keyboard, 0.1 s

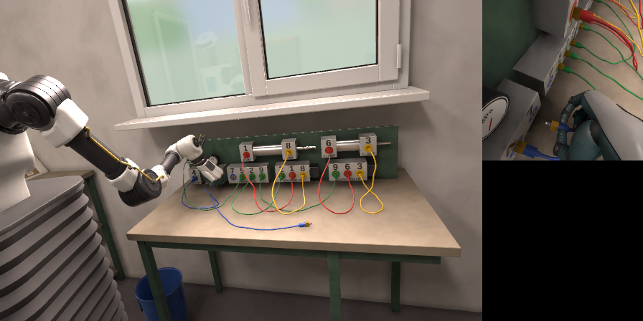R -183 440 1130, -21 88 42, 90 35 -28, 1, tips 17 34 106, 21 56 108, 7 46 62, -10 44 55, -22 42 50. Base. Camera 478, -4 29 96, 99 14 0

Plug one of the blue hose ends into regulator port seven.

> d2 w5 e1 x1
